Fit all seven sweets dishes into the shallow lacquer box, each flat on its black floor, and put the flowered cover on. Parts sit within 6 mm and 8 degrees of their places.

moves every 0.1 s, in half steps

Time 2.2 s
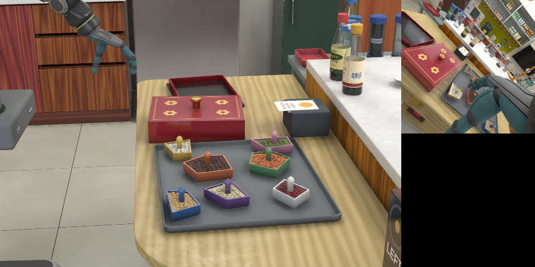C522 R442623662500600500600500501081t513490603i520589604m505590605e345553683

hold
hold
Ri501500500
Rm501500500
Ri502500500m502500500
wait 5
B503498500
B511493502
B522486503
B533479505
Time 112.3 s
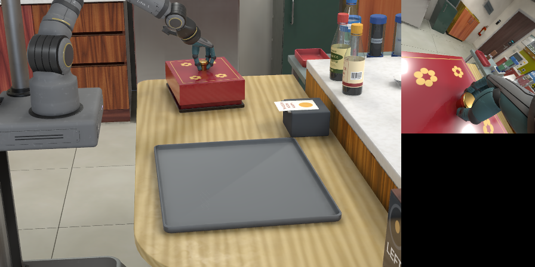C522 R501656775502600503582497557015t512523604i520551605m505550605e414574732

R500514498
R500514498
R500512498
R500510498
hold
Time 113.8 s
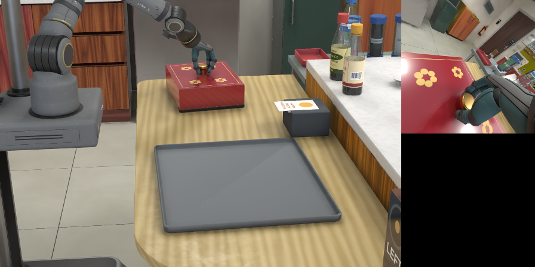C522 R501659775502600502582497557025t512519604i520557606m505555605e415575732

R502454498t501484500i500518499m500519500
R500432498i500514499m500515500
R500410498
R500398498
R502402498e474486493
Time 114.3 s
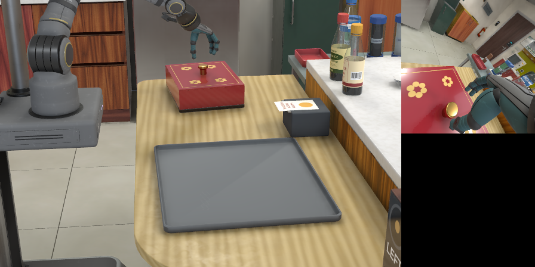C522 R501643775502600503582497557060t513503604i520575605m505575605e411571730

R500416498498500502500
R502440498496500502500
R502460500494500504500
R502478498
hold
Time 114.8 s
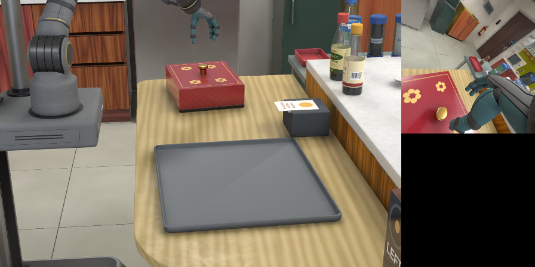C522 R501633775500600500582500557061t513503604i520576605m505575605e409571730

hold
hold
hold
hold
hold
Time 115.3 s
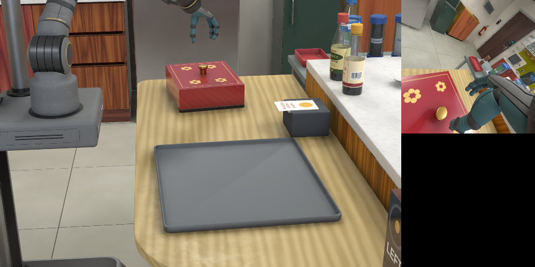C522 R501632775500600500582500557061t513503604i520576605m505575605e409571730

hold
hold
hold
hold
hold
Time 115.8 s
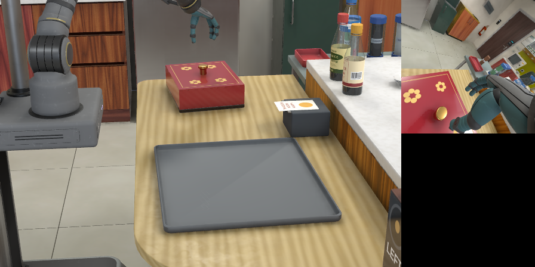C522 R501632775500600500582500557061t513503604i520576605m505575605e409571730

done
